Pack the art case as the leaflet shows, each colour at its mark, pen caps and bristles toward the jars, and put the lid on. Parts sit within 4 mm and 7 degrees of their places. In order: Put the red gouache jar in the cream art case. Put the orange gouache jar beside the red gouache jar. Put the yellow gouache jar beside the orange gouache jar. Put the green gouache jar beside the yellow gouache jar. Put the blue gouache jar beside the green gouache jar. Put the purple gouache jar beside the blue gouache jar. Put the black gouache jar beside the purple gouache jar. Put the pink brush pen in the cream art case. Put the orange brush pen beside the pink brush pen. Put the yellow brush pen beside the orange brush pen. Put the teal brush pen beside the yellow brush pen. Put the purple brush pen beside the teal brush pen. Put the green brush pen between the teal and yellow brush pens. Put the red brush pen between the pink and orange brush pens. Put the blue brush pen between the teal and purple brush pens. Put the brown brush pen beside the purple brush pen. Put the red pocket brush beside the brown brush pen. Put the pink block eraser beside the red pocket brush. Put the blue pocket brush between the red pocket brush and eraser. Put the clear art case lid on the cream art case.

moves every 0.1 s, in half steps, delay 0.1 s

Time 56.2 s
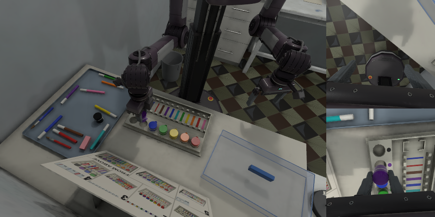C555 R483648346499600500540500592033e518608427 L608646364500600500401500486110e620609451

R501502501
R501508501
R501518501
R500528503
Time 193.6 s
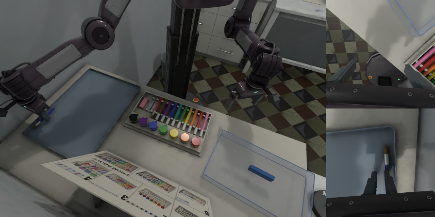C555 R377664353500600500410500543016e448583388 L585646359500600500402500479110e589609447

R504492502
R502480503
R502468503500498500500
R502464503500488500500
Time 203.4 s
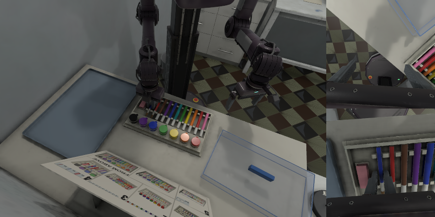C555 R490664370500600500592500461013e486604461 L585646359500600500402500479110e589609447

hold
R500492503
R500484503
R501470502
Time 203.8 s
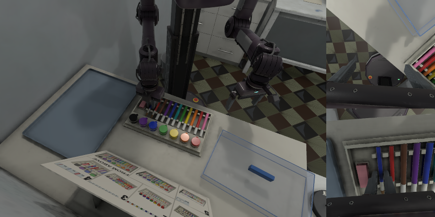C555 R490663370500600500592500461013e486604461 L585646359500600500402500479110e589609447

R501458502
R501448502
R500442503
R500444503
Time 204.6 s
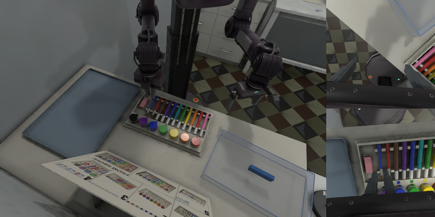C555 R490644370500600500592500461013e486604460 L585646359500600500402500479110e589609447

hold
R501498502
hold
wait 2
B501501504
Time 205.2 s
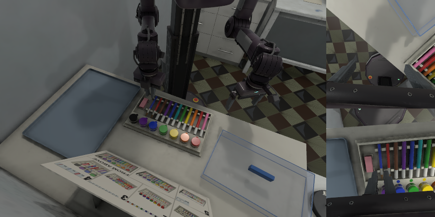C555 R490644370500600500592500461013e486604459 L585646359500600500402500479110e589609447

B504505517
B508510535
B511514551
B513516560
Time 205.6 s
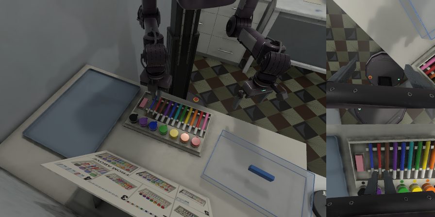C555 R500644365501600500595499467013e489604455 L595645362500600500404501471110e592609448

B513517561
B512516557
B510513547
B507508533
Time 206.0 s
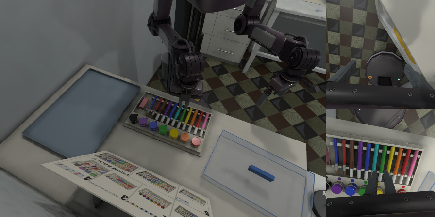C555 R527644356500600500599500485013e499604443 L621646370500600500411500455110e602609455

B503503514
hold
hold
hold
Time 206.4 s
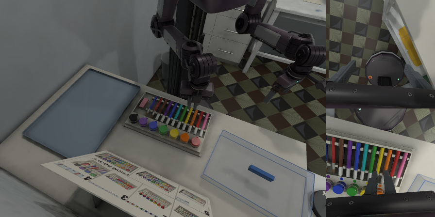C555 R532644355500600500599500489013e502604439 L626646372500600500413500451110e605609457

hold
hold
hold
hold
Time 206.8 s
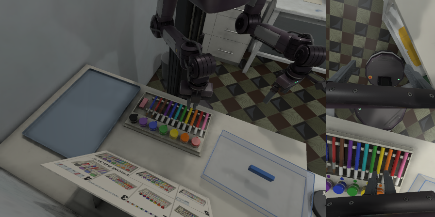C555 R532644355500600500599500489013e502604439 L626646372500600500413500451110e605609457

hold
R507500491500508500527
R521500477500520500500
R537500456500534500500
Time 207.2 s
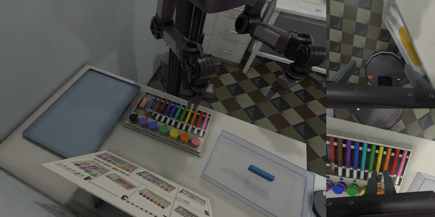C555 R534644353500600500599500484013e502605438 L626645372500600500413500451110e605609457

R553500437500550500500
R568500421500568500500
R578500413500582500500
R584500410498590501500
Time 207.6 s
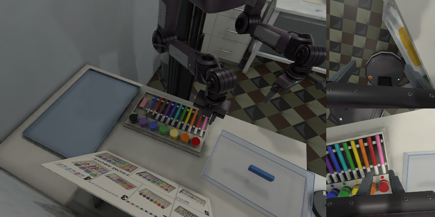C555 R546644338500600501583501444040e505609419 L626646372500600500413500451110e605609457

R584500410498592501500
R584500410497592499500
R585500410497592499500
R585500410497590499500
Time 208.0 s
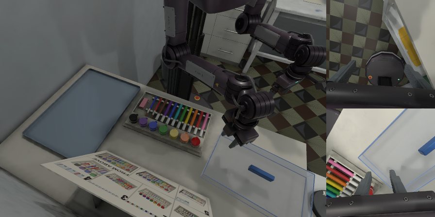C555 R565645317499600500526501404040e515608393 L626646372500600500413500451110e605609457

R584500410497588499500
R576500420499578498500
R564500433497564499500
R547498454497546499500
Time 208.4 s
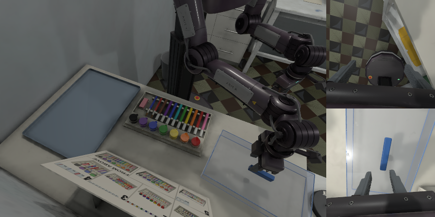C555 R582646297499600501464501407040e535596374 L626646372500600500413500451110e605609457

R529498476497528499500
R514500491497512499500
hold
R499498503
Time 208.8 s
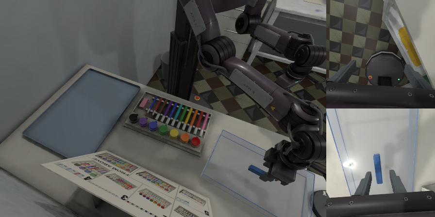C555 R587646292499600500447500415040e544586368 L626646372500600500413500451110e604609457

hold
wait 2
R500500506
R501502508
R501508508
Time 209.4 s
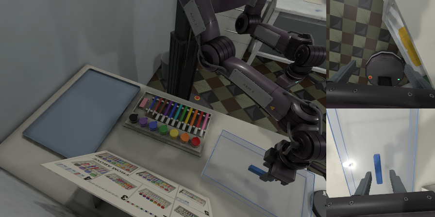C555 R587646292499600500448500415040e544587368 L626646372500600500413500451110e604609457

R500516506
R500524506
R500528506
R500526506
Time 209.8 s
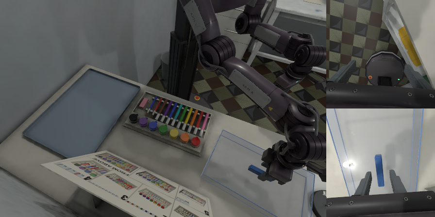C555 R588650293499600500448500415040e545587369 L626646372500600500413500451110e604609457

R498522505499500498500
R497514503
R499508503
hold
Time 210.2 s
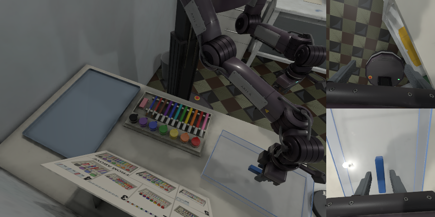C555 R588655293500600500448500415040e546587370 L626646372500600500413500451110e604609457

hold
R499498503500500500460
hold
hold
hold
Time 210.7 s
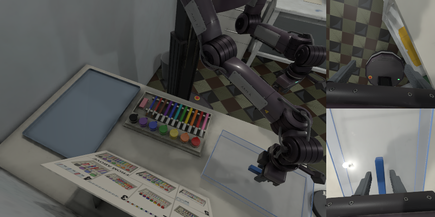C555 R588656293500600500448500415040e546587370 L626646372500600500413500451110e604609457

hold
hold
hold
hold
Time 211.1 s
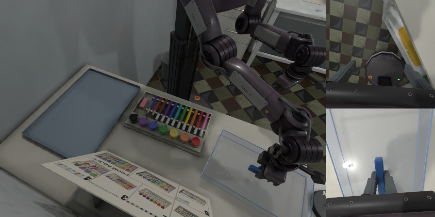C555 R588656293500600500448500415016e546587370 L626646372500600500413500451110e604609457

hold
R497492503
R499484503
R499472503
R499460503
R493452505
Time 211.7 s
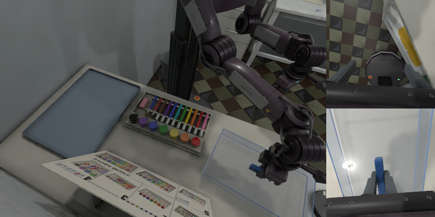C555 R588653293500600500448500415015e545587370 L626646372500600500413500451110e604609457

R488450509
R477458517
R462470529500498500500
R446482544500496500500
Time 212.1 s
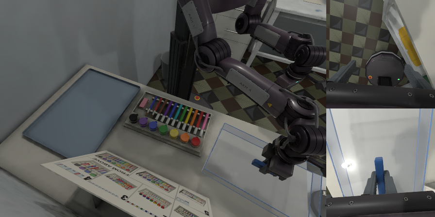C555 R585643295500600500448500415015e541590370 L626646372500600500413500451110e604609457

R434490553501496502500
R428496557501496502500e426542537
R426498558e426538543
R424500559502498499500e428530540
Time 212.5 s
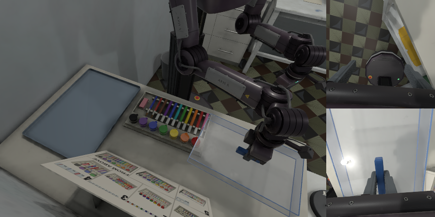C555 R572641306500600499451499413015e525600377 L626646372500600500413500451110e604609457

R426500558502496499500
R426498558501496502500
R426498558501496502500
R426498558500496500500
